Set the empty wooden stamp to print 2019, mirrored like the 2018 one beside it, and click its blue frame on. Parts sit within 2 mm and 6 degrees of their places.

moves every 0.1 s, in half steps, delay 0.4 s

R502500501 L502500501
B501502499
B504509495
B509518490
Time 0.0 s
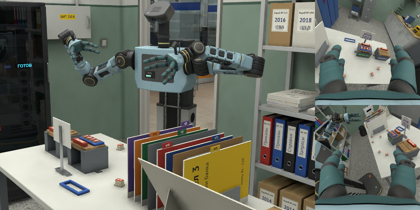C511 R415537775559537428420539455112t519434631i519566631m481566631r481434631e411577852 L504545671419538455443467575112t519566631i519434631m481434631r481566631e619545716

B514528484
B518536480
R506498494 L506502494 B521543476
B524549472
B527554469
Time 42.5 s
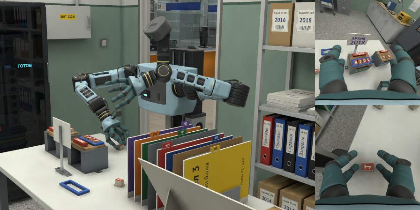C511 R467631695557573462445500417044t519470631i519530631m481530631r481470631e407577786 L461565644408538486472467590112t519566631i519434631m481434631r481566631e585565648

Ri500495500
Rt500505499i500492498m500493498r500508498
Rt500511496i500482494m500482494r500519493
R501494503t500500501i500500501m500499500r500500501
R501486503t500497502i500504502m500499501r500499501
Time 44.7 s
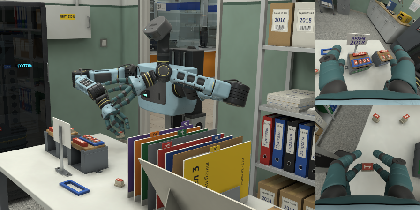C511 R467615695557573462445500417024t519480631i519520631m481521631r481479631e407571786 L461565645408538486472467590112t519566631i519434631m481434631r481566631e585565648

R400418473500516500500
R383422473500520500500
R376430474500524500500m500497499
R371438475500526500500
R367450478500526500500r500504499
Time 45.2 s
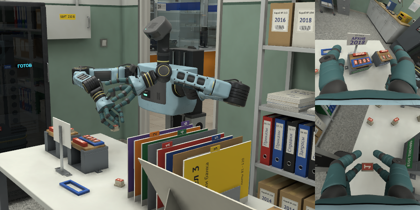C511 R459606692555573460442500419024t519480631i519520631m481521631r481479631e406567787 L461565645408538486472467590112t519566631i519434631m481434631r481566631e586564648

R363464480500526500500
R365486485499524502500
R373506488499520502500e502500492
R397528493
R423542497
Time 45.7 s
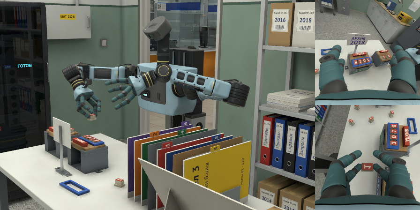C511 R432592687548573452429500430024t519480631i519520631m481521631r481479631e406563789 L461565645408538486472467590112t519566631i519434631m481434631r481566631e585565648

R453544500m500496499
R476538502
R492524502
R498516503
R499508502
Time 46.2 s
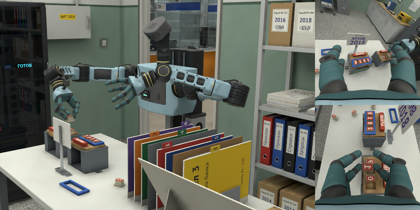C511 R410596684543573447422500437024t519480631i519520631m481521631r481479631e406563787 L461565645408538486472467590112t519566631i519434631m481434631r481566631e585565648

hold
R501502503
hold
hold
Rr500505498
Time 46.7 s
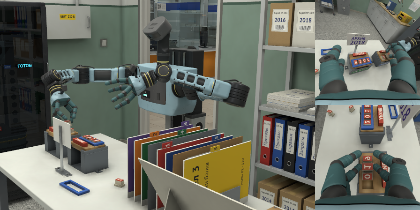C511 R408600684543573447422500437024t519480631i519520631m481521631r481479631e406566787 L461565645408538486472467590112t519566631i519434631m481434631r481566631e585565648

hold
hold
hold
R502504501m500495499r500504499
R502510501
R502518501
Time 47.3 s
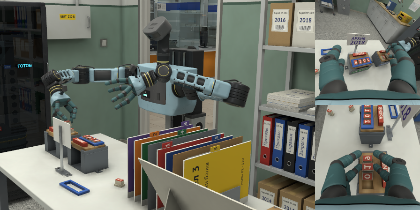C511 R408600684542573447422500437024t519480631i519520631m481521631r481480631e406566787 L461565645408538486472467590112t519566631i519434631m481434631r481566631e585565648

R503522502
R503522502
R502520501
R501518503
R501516503
R501514503r500504500
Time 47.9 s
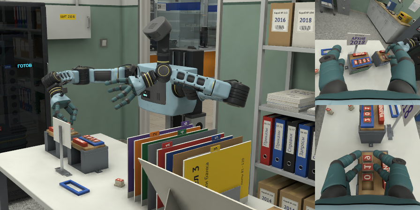C511 R408603684543573447422500437024t519480631i519520631m481521631r481480631e406567787 L461565645408538486472467590112t519566631i519434631m481434631r481566631e585565648

R501512503
hold
Rm500495499
hold
hold
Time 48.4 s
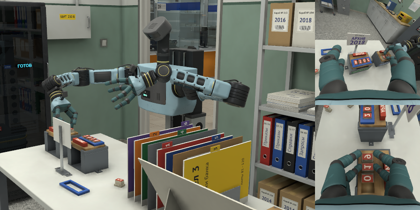C511 R408607684543573447422500437024t519480631i519520631m481520631r481480631e406569787 L461565645408538486472467590112t519566631i519434631m481434631r481566631e585565648

Rr500505499
hold
R502500501498498499500t500490500i500510500m500506499r500494499
Rm500508499r500492499
Rm500509499r500490499
R501500503500500500500m500507500r500491499
hold
Rr500498501
